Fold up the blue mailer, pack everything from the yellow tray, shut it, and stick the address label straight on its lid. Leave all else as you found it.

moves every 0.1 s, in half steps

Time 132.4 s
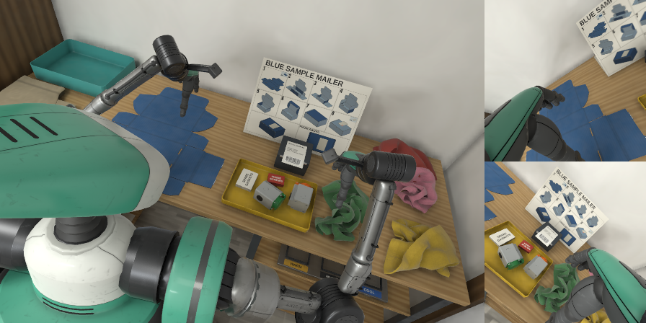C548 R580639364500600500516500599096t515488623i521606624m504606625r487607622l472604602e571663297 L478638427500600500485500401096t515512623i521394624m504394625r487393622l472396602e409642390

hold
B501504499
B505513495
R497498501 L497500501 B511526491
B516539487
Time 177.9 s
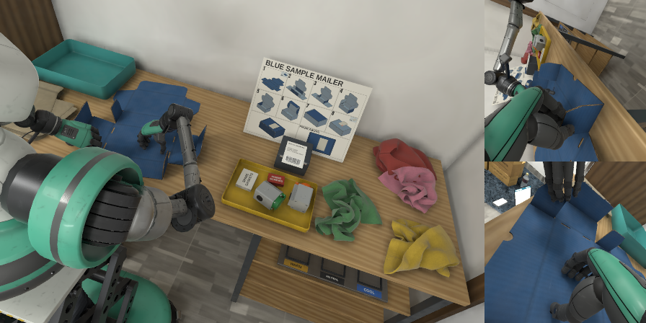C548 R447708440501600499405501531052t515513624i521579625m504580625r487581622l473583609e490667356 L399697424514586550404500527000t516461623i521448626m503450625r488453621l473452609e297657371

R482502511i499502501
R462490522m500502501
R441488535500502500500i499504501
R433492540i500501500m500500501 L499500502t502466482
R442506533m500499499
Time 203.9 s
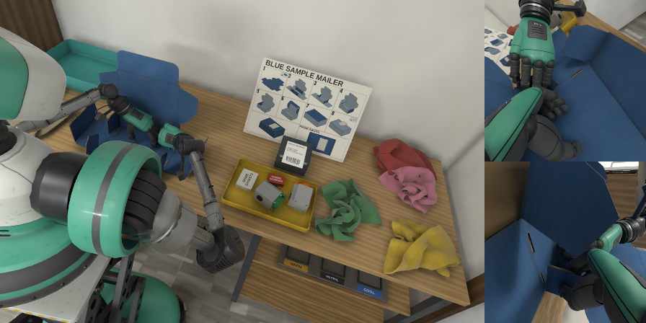C548 R465702449515563576402500519000t513543622i521556624m505556624r488556620l472555609e510673331 L435709447499600500401499515053t516487624i520419625m504419625r487419622l472418609e354664395

R502526504 Li501500501m500499501
Rr500500501
hold
Li500501500
Rt506514494i500488495m500497499r500498499 Lt496502499
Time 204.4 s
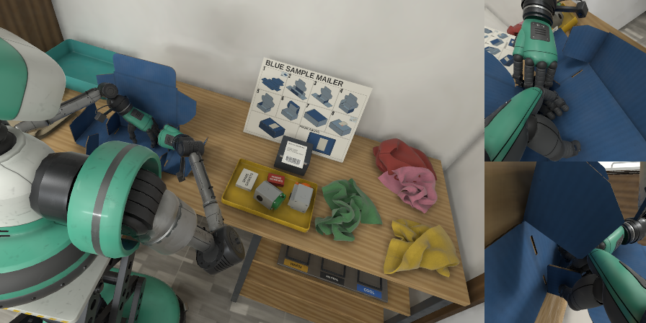C548 R465703448515563576402500519000t514544622i521557625m504556624r488556621l472555609e510673331 L435709447499600500401499515053t515487625i521419626m504419626r487419622l472418609e354663395

L495506501499502502500
L493474496499506502500m501500500
L492436493499510502500t501497500i500504500m501504500r500502500l500502500
L492402498t503492499i500503499m500503499
R504518505493502500500 L486396501502502501500t504485498i500507499m500504499r500505500l500504500
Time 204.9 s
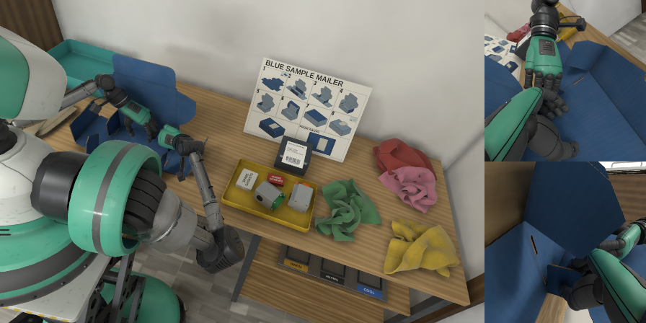C548 R465703449514563576402500519000t515544622i521557625m504556624r488555621l472555609e510673331 L433698446499600501402499519049t513485624i521422625m504421625r487421622l472419609e352661397

R504516505485502503500 L476400498504500500500t502498500i500503500m500504500
R505516507477502503500 L456416489511502497500t501501500i500500501m500501500r500504500l500504500
R504516509475502504500 L429452475519502495500t500496500i500503500m500502500
R502514508473502503500 L408486463526502492500t500499501i500503500m500503500r500502500l501503500
R503514506473504503500 L399508458528502491500t500497500i500504499m500502500
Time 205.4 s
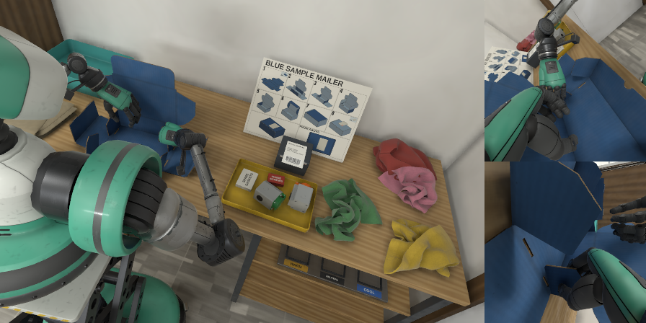C548 R465703449513575565402499521000t516544622i522557625m504556624r488555621l472555609e510672336 L420680441502599514402500520036t515477624i521427625m504425625r487426622l472424609e336660393

R503514506477504503500 L399516456530504492500t500502500i500501500r500502500
R504516505486502501500 L399518456532504493500t500499500i500501500l500501500
R503516502 L413516462526504494500t500492499i500504500m500502500e391474412
R503516502496500500500 L450510478t500501500i500501500m500501500
L484506496503500499500t500502500i500499500m500502500
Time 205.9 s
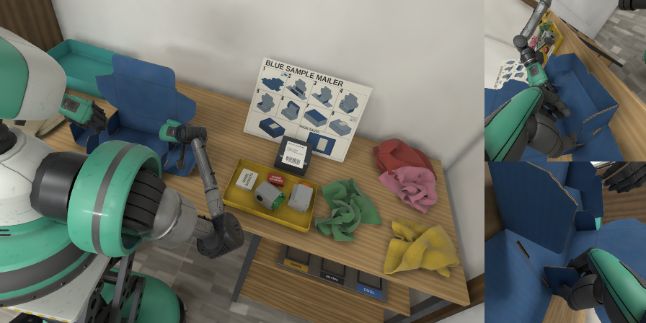C548 R465703449513580558403500522000t516544622i522557625m504556624r488554621l474554609e510672340 L398683432509593537403501523030t515474624i521431625m504427625r487428622l473426609e309658373

hold
Rt505514494i499487494l497501500 L502502504
hold
hold
hold
L502502504
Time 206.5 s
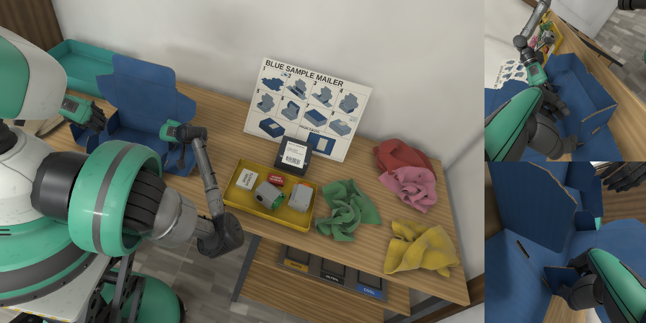C548 R465703449513580558403499522000t516544622i522556624m504555624r488554621l473555609e510672340 L398683432509593536403501522034t515477624i521429625m504428625r487428622l473426609e309658373

hold
L501502503
hold
hold
L502530501i500501500m500501500r500502500l500502500
L503558502502500501500t500494500i500507500m500507500r500508500l500507500
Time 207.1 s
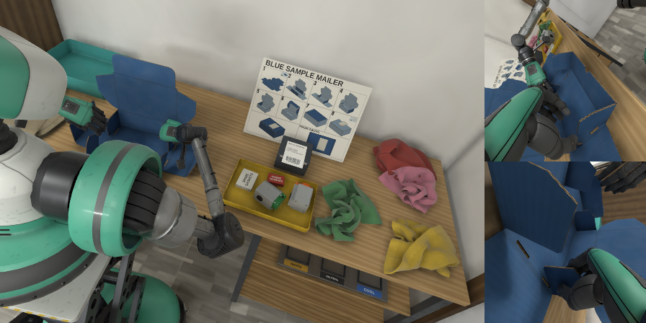C548 R465703449513580558403499522000t516544622i522556624m504555624r488554621l473555609e510672340 L398687432509593536403501522033t515477624i521429625m504429625r487429622l473427609e309658372

Rl496501501 L503564502t500490500i500511500m500511500r500512500l500512500
L501546503t500490500i500510500m500510500r500506500l500505500
L499526502t500498500i500505500m500505500r500505499l500505500
Lt500498500i500502500m500502500
Lt500498500r500502500
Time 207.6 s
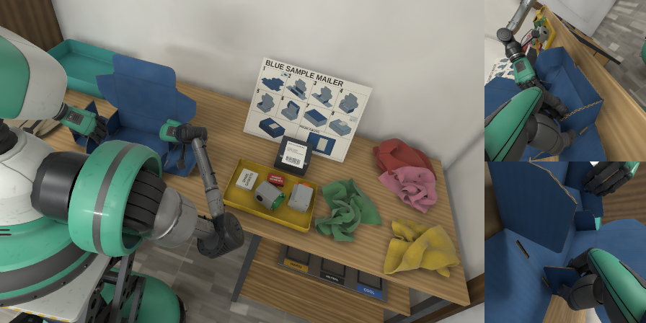C548 R465703449513580558403499522000t516543622i522556624m504555624r488554621l473555609e510672340 L398695433509592537403500523013t515468624i521440625m504440625r487440621l472437609e309661370

Li500504500m500503500r500503500l500504500
Lt500497500i500505500m500505500r500505500l500505500
Lt500497500i500505500m500505500r500505500l500505500
Lt500497500i500506500m500505500r500505500l500505500
Lt499496500i500505500m500505500r500505500l500505500
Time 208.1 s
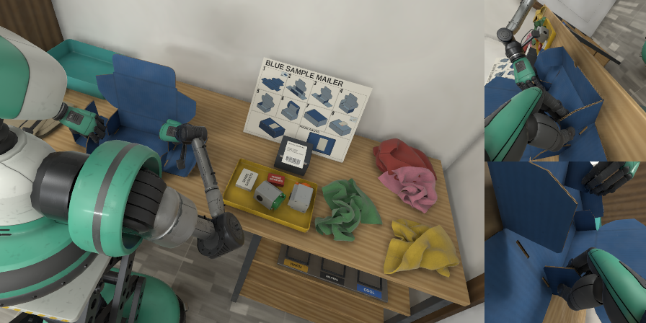C548 R465703449513580558403499522000t516543622i522556624m504555624r488554621l473555609e510672340 L398695433509592537403500523002t516464624i521447626m504447625r487446622l472445609e309661370

hold
L502502504497500501500t500497499i500504498m500501499r500504500l501504500
Ri498486495m500498500l495501501 L506508517486500504500t501489496i500508497m500502498r500505500l501504500
L509514533478500506500t502481492i499511495m500504497
L512516539473500507500t503479491i499512495m500505498l500502500
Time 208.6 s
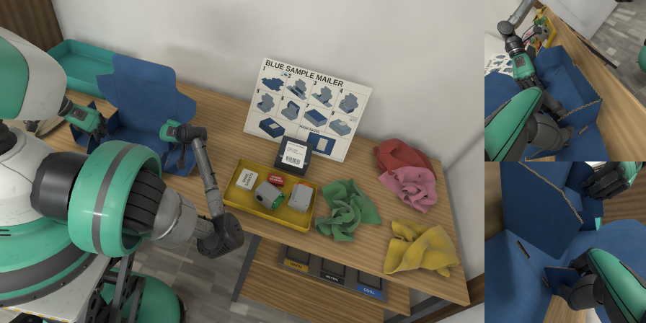C548 R465703449513580558403499522000t516543622i520556625m504556624r488554621l473555610e510672340 L399696436506596528403500522000t515461623i521449625m504448625r487453622l473450609e313662374

L510518538470500508500i498513495
L510522538470500508500m501506497
L509526537471500506500
L509530533471500506500t503482493i500514494m501507496
L508532530471500506500
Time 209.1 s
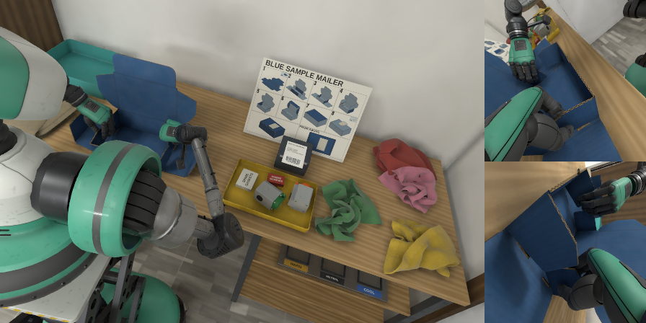C548 R465703449513580558403499522000t516543622i520556625m504556624r488554621l473555610e510672340 L401701443501600502403500522000t515461623i521449626m505448625r487453622l473451609e326662386

L509536528472500509500
L507536525474502508500
L503530515484502504500
L500522507
R503516502505500496500
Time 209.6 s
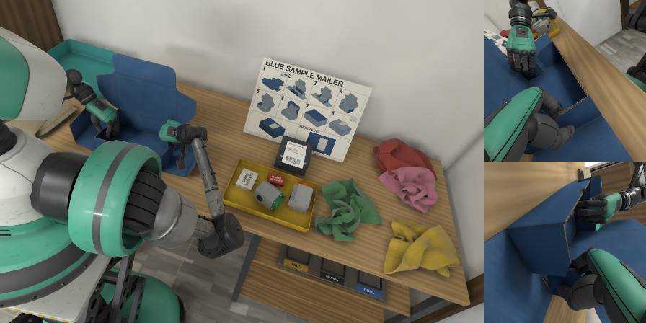C548 R465703449513580559403499522000t516543622i520556625m504556625r488554621l472555610e510672340 L402705446497599486403501523000t516461623i522449626m505448625r487454622l473451609e336661393

R502518501513500494500
R503518499518500492500
R503516502519500490500t504514495i500486494l496502500
R505514503519500490500
R505514503519500490500l503499499
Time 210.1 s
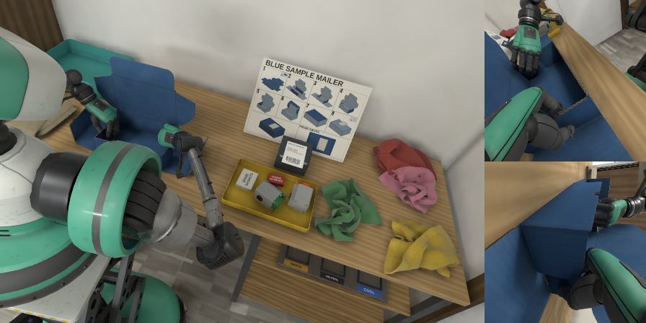C548 R465704448517568572402502522000t516543623i520556624m504556625r488555621l469556610e510673334 L402706446497599487403500523000t516461623i522449626m505448625r487454622l473451609e336661393

R505514503519500490500
R504514505522500490500
R506516506526500487500
R505516503528500488500
R505516503519500490500t503516493m500496498 L499516502
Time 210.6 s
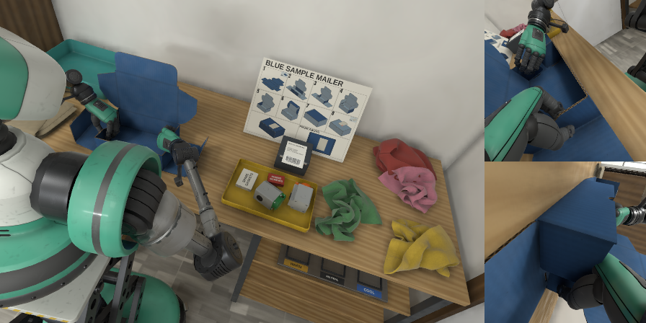C548 R465703449522550584403506522000t517542623i520555624m504555625r488555621l473555609e509674328 L402706446497599487403501523000t516461623i522449626m505448625r487454622l473451609e336661393

Rt501518492i501491497m500495498l500499500
hold
hold
R504522500
Lt500488496i499508497m500504499
Lt500498500i500501500m500501500
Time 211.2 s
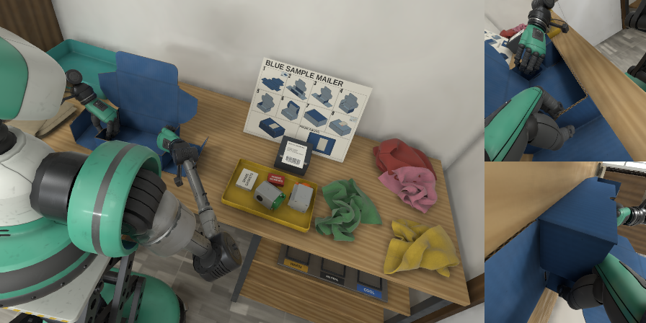C548 R465703449523550583403507522000t516542623i521556625m504555625r488555621l473554609e509674327 L402706446497599487403501523000t516462624i522449626m505448625r487454622l473451609e336661393

Lt500501500i500499500m500499500r500499500l500499500
Lt500501500i500499500m500498500r500498500l500498500
Lt500502500i500498500r500497500l500497500
Lt500502500i500493501m500497500r500497500l500497500
Lt500505500i500491500m500494500r500492500l500494500
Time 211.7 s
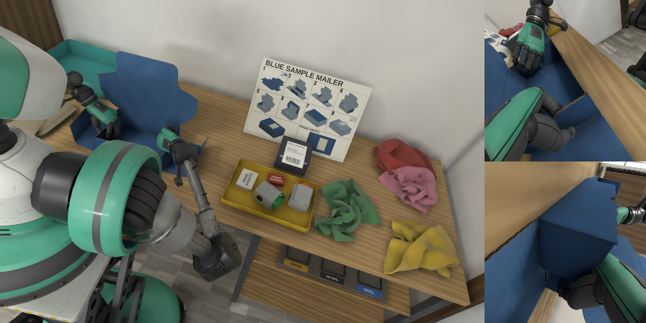C548 R465703449523550583403506523000t516542623i521555625m504555625r488555621l473554609e509675327 L402707446497599487403500523004t516465624i521446627m505445625r487450621l473448609e336661393

Lt499504500i500489499m500494500r500489500l500490500
Lt499502500r500492500l500492500
Lt499499500i500497499r500495500l500494500
L502492501t500503500i500497500m499495500r500494500l500493500
L502472501t500507500i500494500m499492500r500491500l500492500
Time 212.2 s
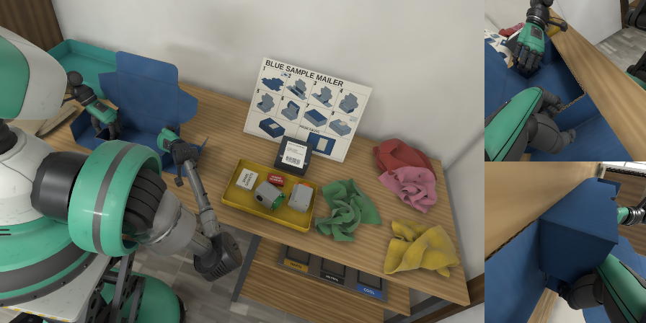C548 R466703449522550584403506522000t516542623i521555625m504555625r488555621l473554609e509674327 L402706446497599487403500523017t515469624i522437625m504437625r487437621l473435609e336661393

L501454503t500504500i499497500m500495500r500495500l500495500
L499446502t500507500i499493500m500493500r500492500l500493500
L499444502501498498500t500504500i500497500m500497500r500496500l500496500
L495444504508498491500t500508500i500492500m500492500r500492500l500492500
L491448508514496483500t500503500i500497500m500497500r500497500l500497500
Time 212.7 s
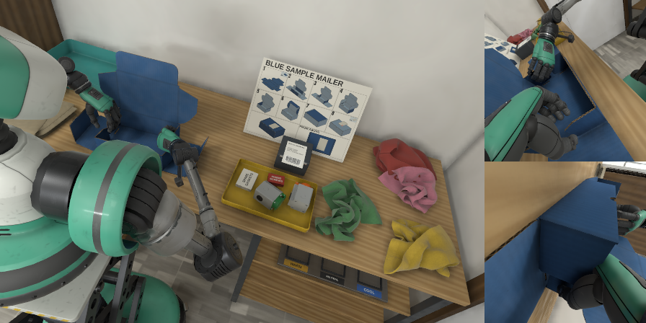C548 R466703449522550584403506522000t516542623i521556625m504555625r488555621l473554609e509674327 L402694447500599489402502522034t515477624i521429625m504429625r487428621l472426609e333659394

L486456513520494477500t500507500i500493500m500493500r500493500l500493500
L483462513523492472500t500504500i500497500m500497500r500497500l500497500
L483464513524494470500t500508500i500492500m500492500r500493500l500493500
L483466513524494470500t500503500i500497500m500497500r500497500l500497500
L484468516524494470500t500507500i500493500m500493500r500493500l500494500
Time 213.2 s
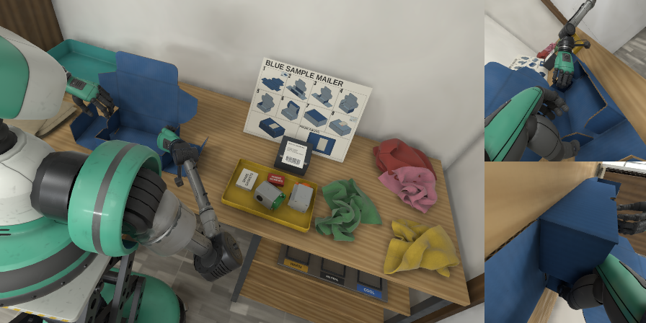C548 R466703449522550584403506522000t516542623i521556625m504555625r488555621l473554609e509674327 L398682451525596512405523519051t515486624i521420625m504420625r487419621l472417610e324661385

L482470515525492468500t500503500i500498500m500498500r500497500l500497500
L477470517523492467500t500508500i500493500m500493500r500493500l500493499
L467472518519494467500t500503500i500498500m500498500r500498500l500498500
L450476522509498464500t500507500i500493500m500493500r500493500l501497499
L437488526500500463500t500511500i500489500m500489500r500489500l500492497
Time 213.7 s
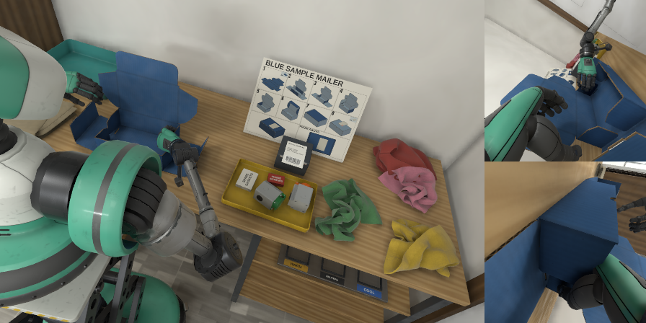C548 R466703449522550584403506522000t516542623i521556625m504555625r488555621l473554609e509674327 L390674456551581528414547520069t515495624i521411625m504411625r487410622l473410609e319665376

L427510527488504465500t500515500i500485500m500485500r500485500l500488495
L434538522482508471500t500515499i500489500m500485500r500486500l500488494
L462576515483508477500i500493499r500491500l500492496
L489588507488506484500i500496499
L503560502
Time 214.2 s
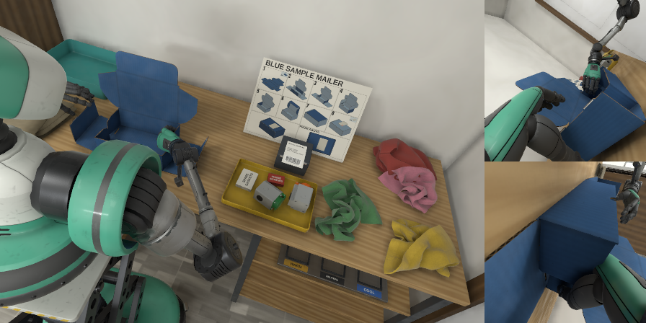C548 R465703449522550584403506522000t516542623i521556625m504555625r488555621l473554609e509674327 L380687459569570517428567517096t515512623i521395625m504394626r487393622l472397603e324668377

hold
L502502501499500502500
hold
L503502502
L523516497
L546534492
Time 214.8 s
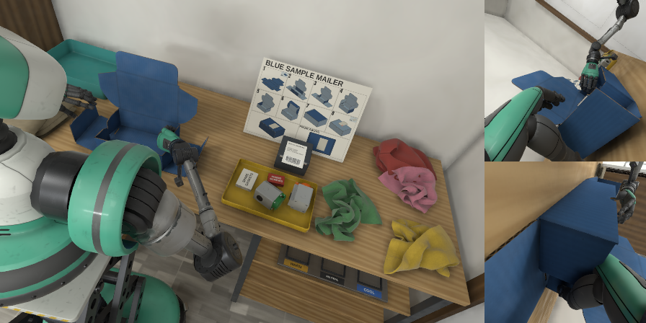C548 R465703449522550584403506522000t516542623i521556625m504555625r488555621l473554609e509674327 L383690458569571516428567517096t515512623i521395624m504394626r487393622l472396602e325669377

L553552489
L542558492
L533534494501496498500e511512488
L534500492506492494500e501512478
L533472494507492492500
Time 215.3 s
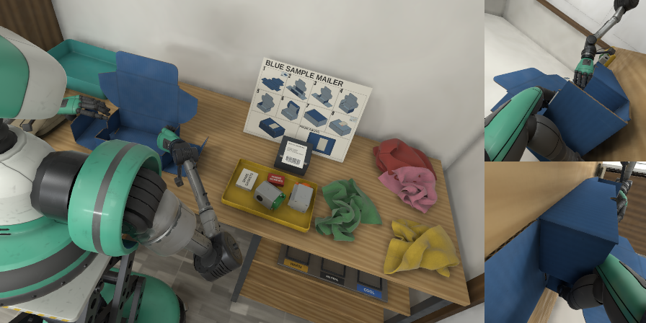C548 R465703449522550584403506522000t516542623i521556625m504555625r488555621l473554609e509674327 L393697456570569520429568516096t515513623i521395624m504394626r487393622l472396602e330673374

L531462495503494490500
L530458496501496487500
L531462495498496483500t501498501
L533466496498496480500
L534470497499496478500t501497501
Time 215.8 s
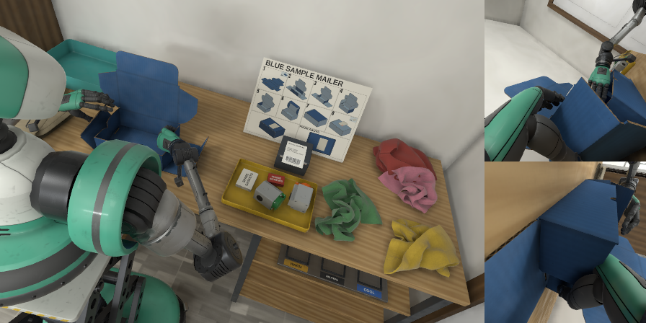C548 R466703449522550584403506522000t516542623i521556625m504555625r488555621l473554609e509674327 L400687454577559523437577513096t514514622i521395624m504394626r487393622l472396602e332676370

L537476496499496481500t502496502
L537480496501496487500
L502476501501500498500
L455470511499504511500t501496502
L416468519499508518500
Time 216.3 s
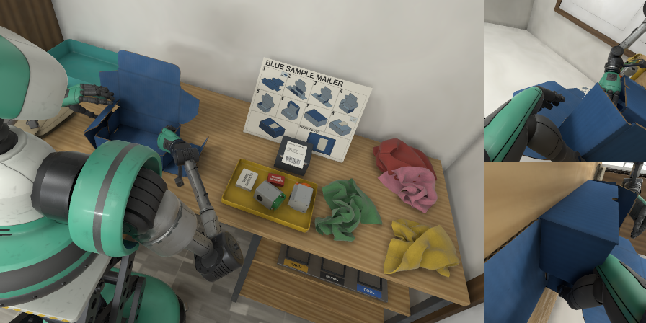C548 R466703449522550584403506522000t516542623i521556625m504555625r488554621l473554609e509674327 L399680455579558523439578513096t516512623i521395624m504394626r487393622l472396602e333676369

L405474521498508520500t500493502i500502501m500502500r500502500l500501501
L416486521497506517500t499501500i500505501m500505500r500505500l500504502
L438496520497504514500t499503499i500506501m500506500r500506500l500505503
L457508515499504509500i500509500m500510500r500509500l500507503
L466516511500502504500i500511500m500511500r500511500l500506503
